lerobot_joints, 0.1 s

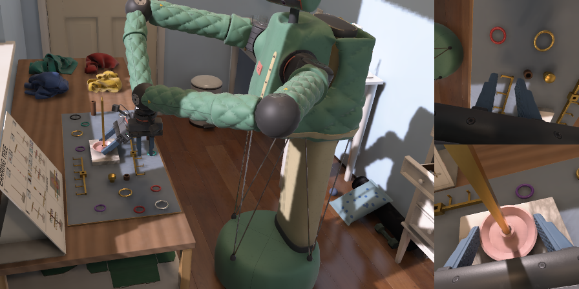R joints 103 17 -126 111 35 -69 -63, 801 41 44, 77 0 -64, 0 -100 0, 81. L joints 107 55 -114 118 94 -77 -33, 681 261 131, 0 0 -100, 100 -6 0, 28. Torso joints 619. Base. Camera 933 1677 973, -30 -82 -49, -95 30 8
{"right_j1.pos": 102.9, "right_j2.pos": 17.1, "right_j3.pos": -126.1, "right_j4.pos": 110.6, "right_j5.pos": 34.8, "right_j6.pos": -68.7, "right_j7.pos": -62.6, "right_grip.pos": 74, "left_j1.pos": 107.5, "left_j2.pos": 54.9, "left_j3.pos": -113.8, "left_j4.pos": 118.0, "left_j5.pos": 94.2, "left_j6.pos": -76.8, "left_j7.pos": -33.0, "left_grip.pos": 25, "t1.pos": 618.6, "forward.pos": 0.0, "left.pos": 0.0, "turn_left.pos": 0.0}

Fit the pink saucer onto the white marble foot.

{"right_j1.pos": 102.8, "right_j2.pos": 17.1, "right_j3.pos": -126.1, "right_j4.pos": 110.5, "right_j5.pos": 34.8, "right_j6.pos": -68.7, "right_j7.pos": -62.6, "right_grip.pos": 91, "left_j1.pos": 107.5, "left_j2.pos": 54.9, "left_j3.pos": -113.8, "left_j4.pos": 118.0, "left_j5.pos": 94.2, "left_j6.pos": -76.8, "left_j7.pos": -33.0, "left_grip.pos": 25, "t1.pos": 618.7, "forward.pos": 0.0, "left.pos": -0.1, "turn_left.pos": 0.0}
